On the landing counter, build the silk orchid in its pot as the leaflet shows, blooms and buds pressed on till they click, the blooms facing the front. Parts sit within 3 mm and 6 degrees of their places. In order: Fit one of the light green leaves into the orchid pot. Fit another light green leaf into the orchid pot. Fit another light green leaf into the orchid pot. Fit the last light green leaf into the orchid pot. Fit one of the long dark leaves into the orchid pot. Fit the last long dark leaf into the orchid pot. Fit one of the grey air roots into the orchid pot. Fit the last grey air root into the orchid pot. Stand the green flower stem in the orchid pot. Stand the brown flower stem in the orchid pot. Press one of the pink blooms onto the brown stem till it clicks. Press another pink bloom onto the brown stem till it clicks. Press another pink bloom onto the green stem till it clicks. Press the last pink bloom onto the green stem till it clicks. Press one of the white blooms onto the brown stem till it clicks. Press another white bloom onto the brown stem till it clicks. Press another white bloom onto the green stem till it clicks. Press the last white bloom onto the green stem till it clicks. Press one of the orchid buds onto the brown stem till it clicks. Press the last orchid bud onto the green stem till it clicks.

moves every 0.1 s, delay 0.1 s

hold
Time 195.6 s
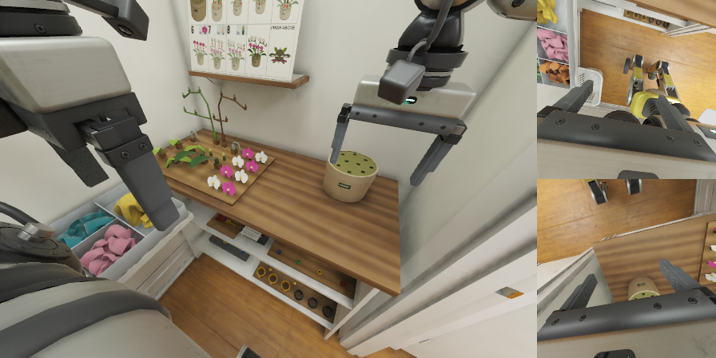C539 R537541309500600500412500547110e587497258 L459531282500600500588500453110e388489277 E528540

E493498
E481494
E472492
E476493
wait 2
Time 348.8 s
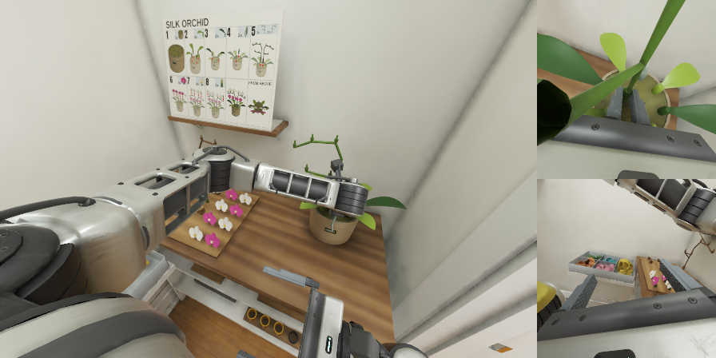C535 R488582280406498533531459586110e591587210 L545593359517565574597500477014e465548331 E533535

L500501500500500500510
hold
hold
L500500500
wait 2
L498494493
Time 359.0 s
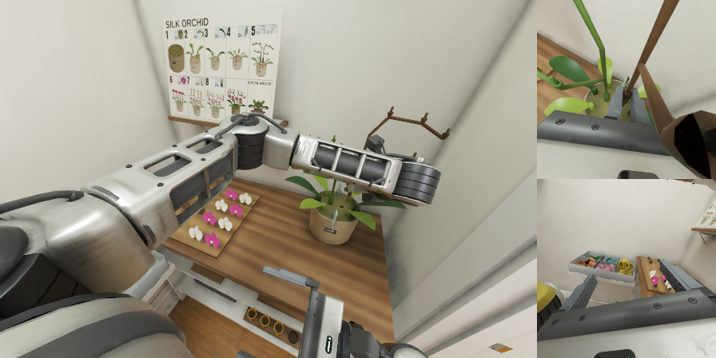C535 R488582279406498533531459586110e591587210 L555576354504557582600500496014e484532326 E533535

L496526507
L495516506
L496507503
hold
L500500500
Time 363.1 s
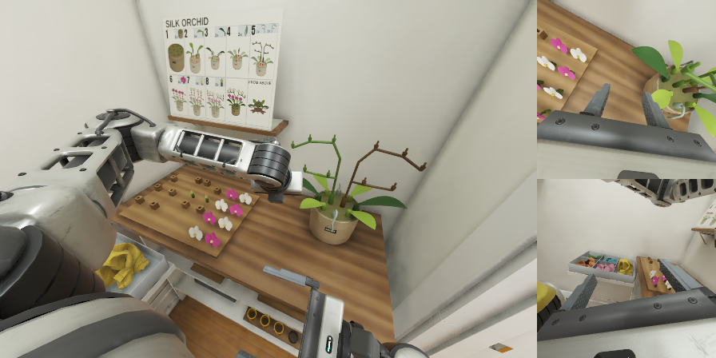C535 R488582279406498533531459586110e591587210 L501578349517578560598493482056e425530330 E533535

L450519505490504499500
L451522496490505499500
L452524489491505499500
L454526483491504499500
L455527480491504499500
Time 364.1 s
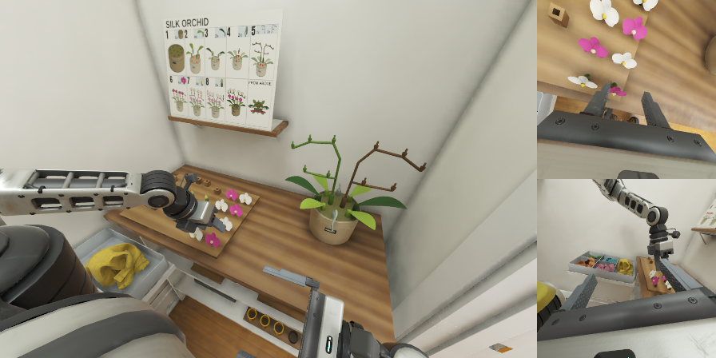C535 R488582280406498533531459586110e591587210 L453604336528591530594480472056e380530286 E533535

L488511492499500500500
L495506497
hold
hold
hold
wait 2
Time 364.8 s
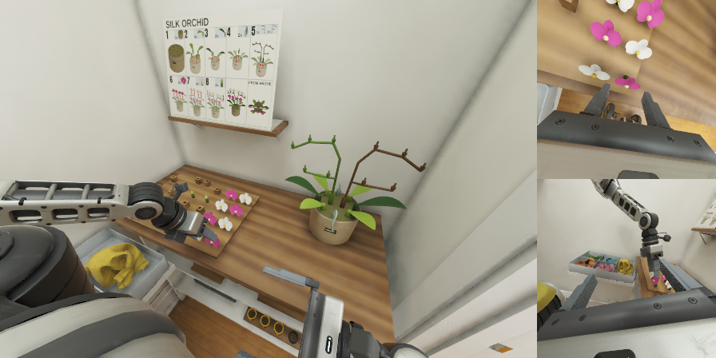C535 R488582279406498533531459586110e591587210 L448608333528592529594480472056e378528280 E533535

hold
L503508504
L506516507
L507521507
L507520506
L505514504
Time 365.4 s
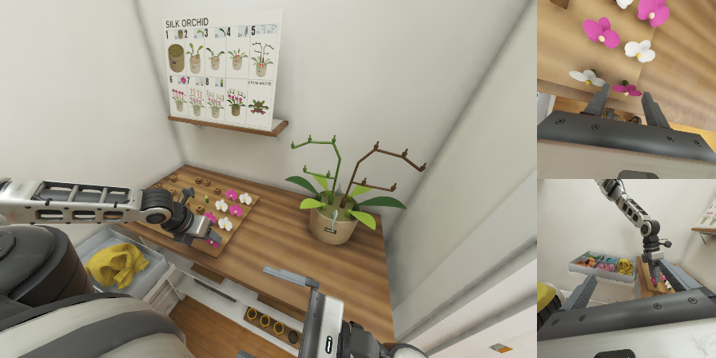C535 R488582279406498533531459586110e591587210 L451615335528592529594480472056e380530286 E533535

L502509503
hold
L500501500
hold
L500500500500500501460
L500500500500500500460
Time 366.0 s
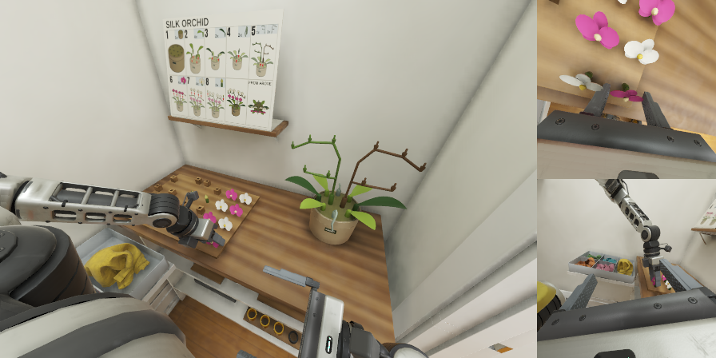C535 R488582280406498533531459586110e591587210 L452618337528592529594480472056e382531291 E533535

L501500500500500500460
L500500500500500500490
L500500500500500500490
L500500500500500500490
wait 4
L500491500
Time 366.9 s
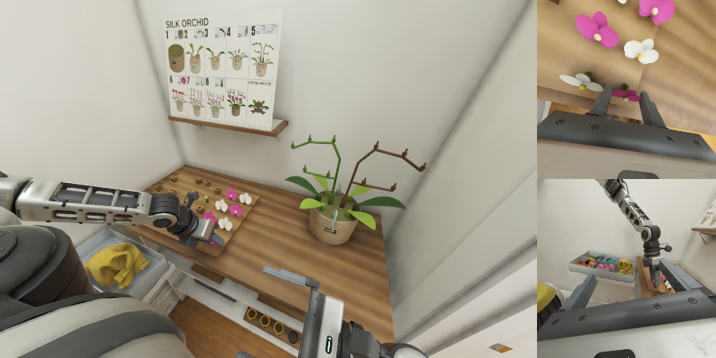C535 R488582279406498533531459586110e591587210 L452618337527592529594481472046e382531291 E533535

L501482499
L508474500
L517469501
L528466502499500500500
L537467502
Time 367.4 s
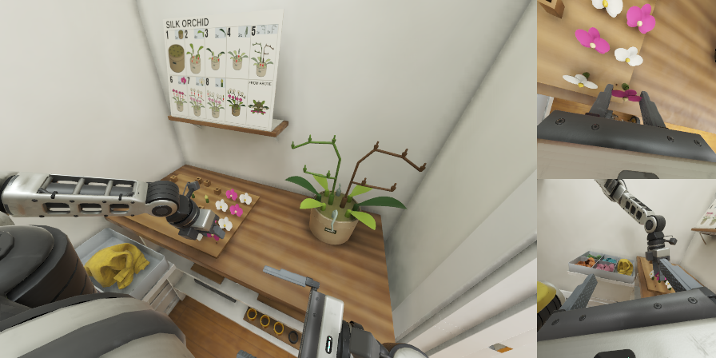C535 R488582280406498533531459586110e591587210 L455608337527592529594481472046e381530289 E533535

L542469502499500501500
L544470502
L546472501499500501500
L546474500
Re500500500 L547474499499500500500e541492539
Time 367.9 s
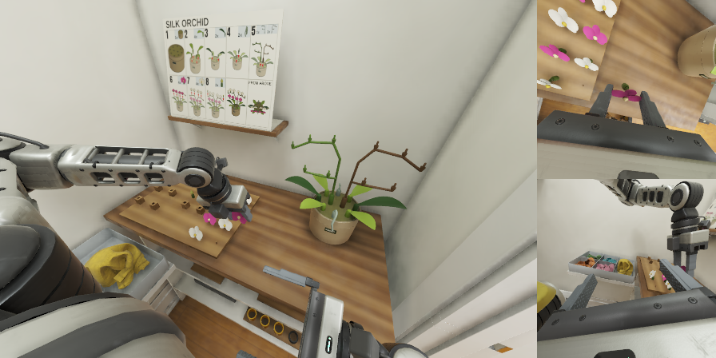C535 R488582279406498533531459586110e591587210 L478591338526593528594482473046e393532308 E533535

L547475497499501500500
L547475496499501501500
L547476495
L547476494499500500500
L547477493499500500500e551485517
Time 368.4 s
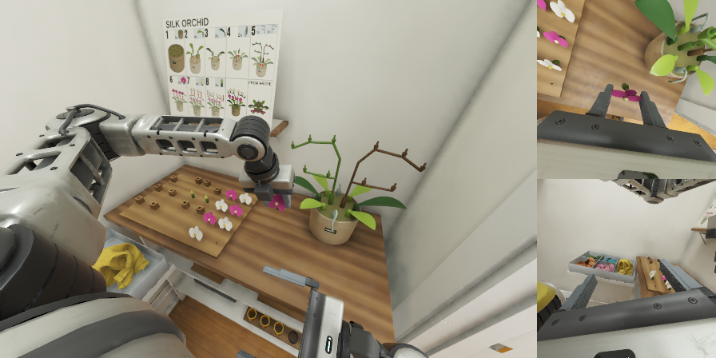C535 R488582279406498533531459586110e591587210 L506576336525594526595483472046e423525329 E533535

L547477494499500501500e551484513
L548478494e552484508
L548479494499500500500
L548479494499500500500
L548479496499500501500
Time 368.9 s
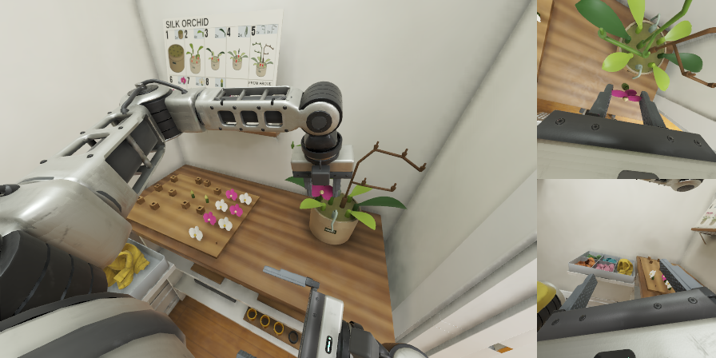C535 R488582280406498533531459586110e591587210 L532563333523594523595484473046e452517333 E533535

L549480497
L549481498
L548482498499501500500e546488484
L543485500
L535489501500500500500
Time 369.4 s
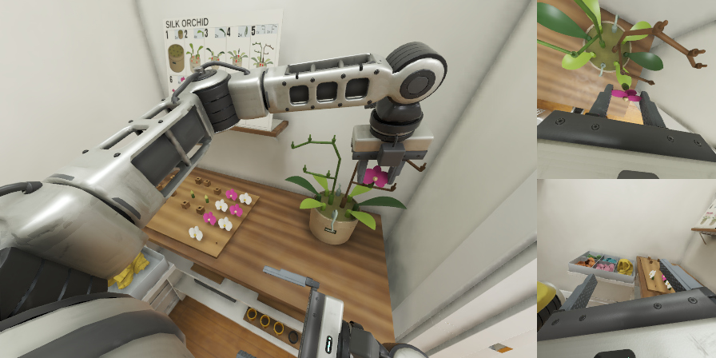C535 R488582280406498533531459586110e591587210 L556554331521595522595485473046e474512328 E533535

L524495501
L514498501
L506500501
hold
hold
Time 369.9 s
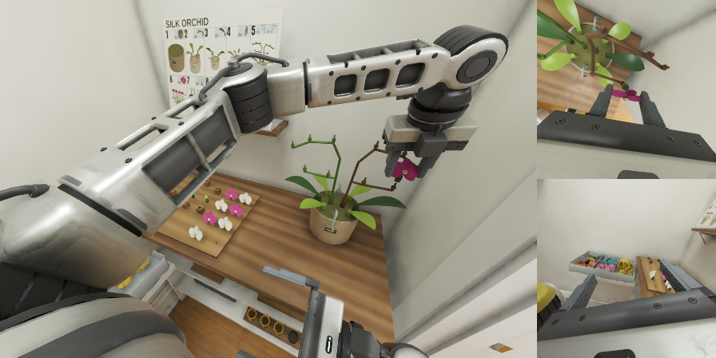C535 R488582279406498533531459586110e591587210 L568551331521595522595485473046e486511323 E533535

hold
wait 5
L500502500500500501500
L500503500500499501500
L500502500501499501500
L500501500
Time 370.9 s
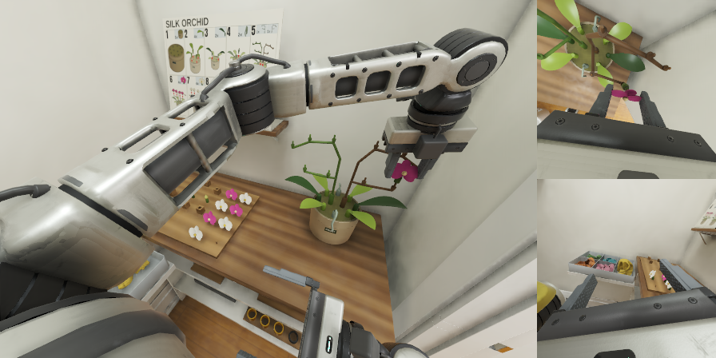C535 R488582279406498533531459586110e591587210 L568552331520595522595486474046e486511323 E533535

L500501500
L500502500
L500504500
L500505500
hold
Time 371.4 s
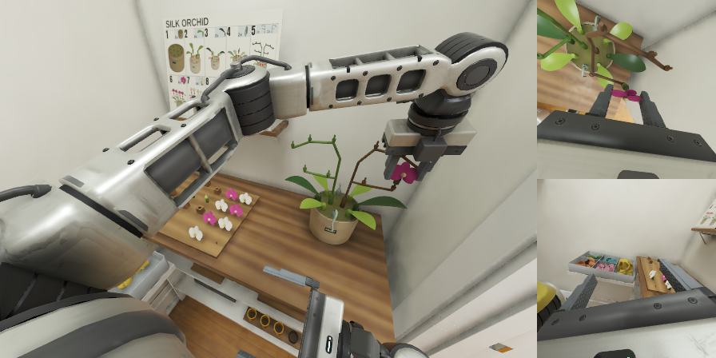C535 R488582279406498533531459586110e591587210 L568553331520595523596486474046e486512323 E533535

hold
L500500500
hold
L500501500
L500503501
L500506501
L500507500
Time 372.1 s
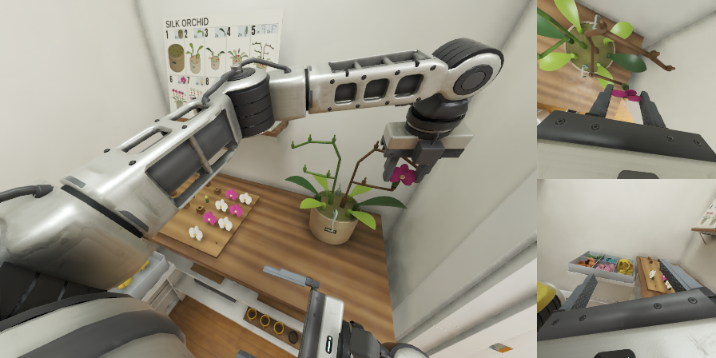C535 R488582280406498533531459586110e591587210 L568555332520595522595486474046e486513323 E533535

L500508499
L500510500
L499512501499500501500
hold
L498509504
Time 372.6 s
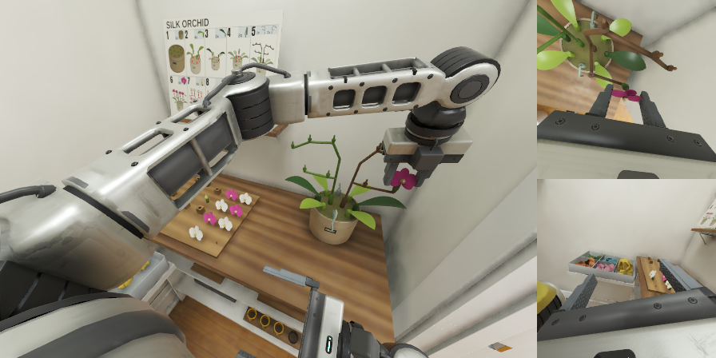C534 R488582280406498533531458586110e591587210 L569556331521595522595485473046e486514324 E533535

L498504505
L498499505
L498497504
L499497502
hold
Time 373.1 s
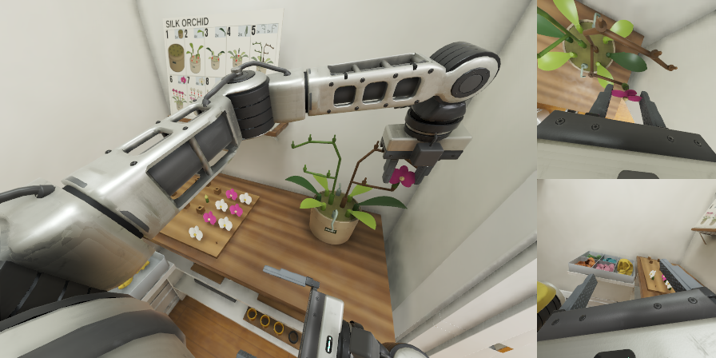C535 R488582279406498533531459586110e591587210 L568555331520596522595486474046e486513323 E533535

hold
hold
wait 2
L500502500
L500505500
hold
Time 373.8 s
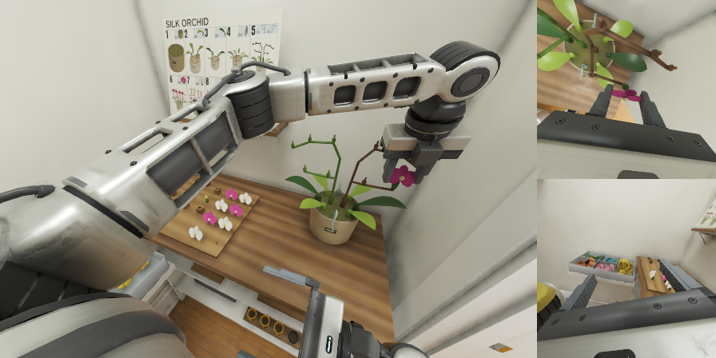C535 R488582280406498533531459586110e591587210 L568555331520596522595486474046e486513323 E533535

hold
L499502502
L499500502500500500510
L499500501500500500507
hold
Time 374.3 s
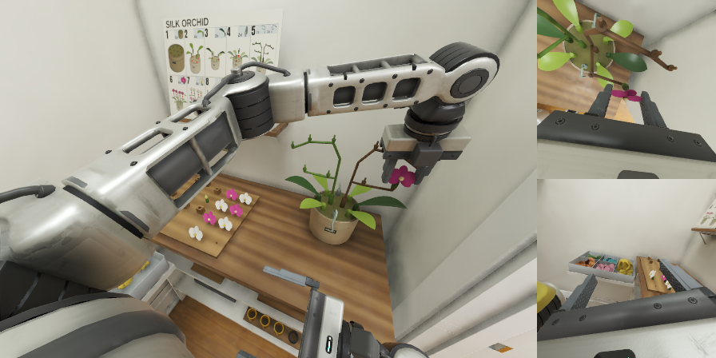C535 R488582280406498533531459586110e591587210 L568555332520595522595486473057e486513323 E533535

hold
hold
hold
L498490498
L496481496e498487498
L494480495
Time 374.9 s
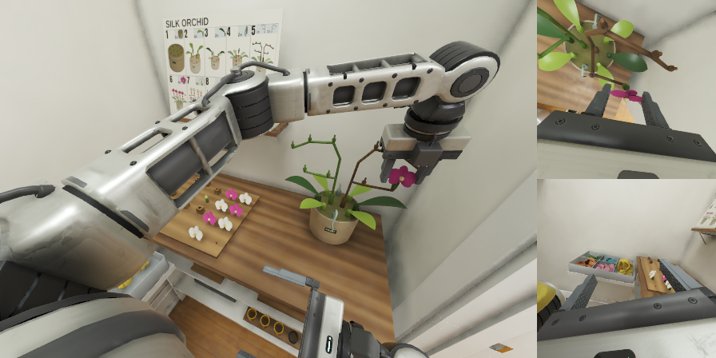C535 R488582279406498533531459586110e591587210 L567554331520596522595486473053e486513323 E533535

L490486496
L480494500501500500500
L468502504502499499500
L458511508502499499500
L452518511503500499500
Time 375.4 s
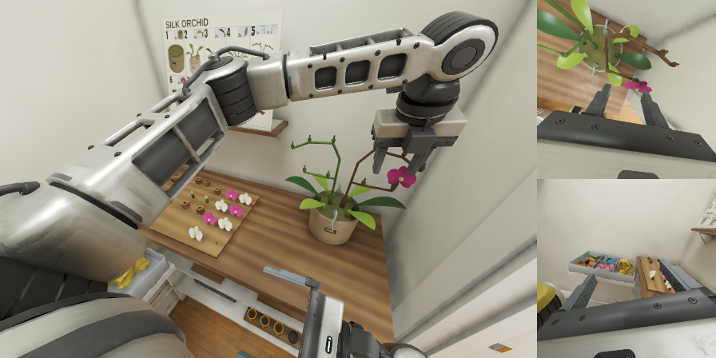C535 R488582280406498533531459586110e591587210 L558548330521595524595486474053e477509326 E533535

L451522513503500499500e448510514
L452523515503499498500e446511510
L453523517504499498500e448514506
L453524519504499499500e449516502
L454524521503500499500e449515497
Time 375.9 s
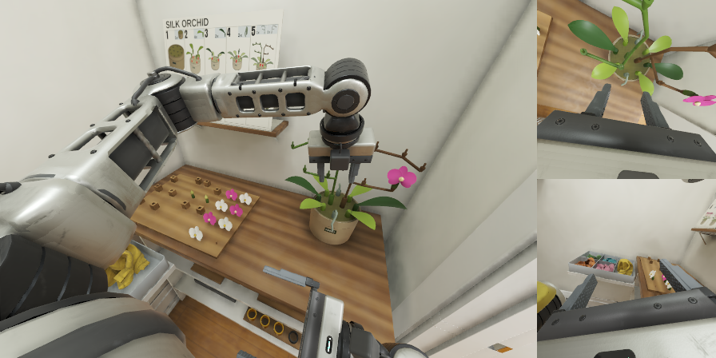C535 R488582279406498533531459586110e591587210 L530561339524592531595484473053e443518333 E533535

L455523522503500499503
L455523523503499499500
L455524524504499499500
L456524525504499499500
L457524525503500498500
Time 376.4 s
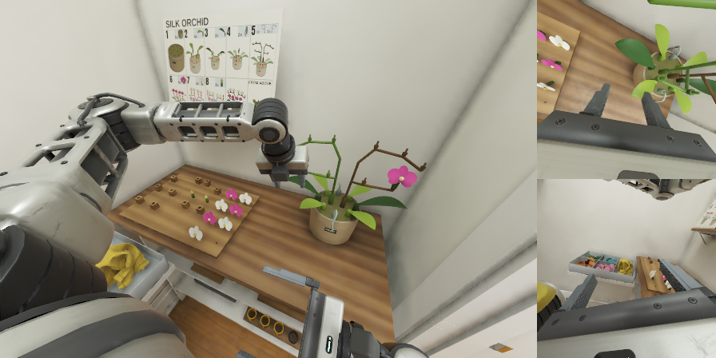C535 R488582279406498533531459586110e591587210 L505573351526589538595484473056e416527326 E533535

L457524526503500498500
L457524527504499499500
L457524527504499499500
L457524526504499498500
L458524526504499498500
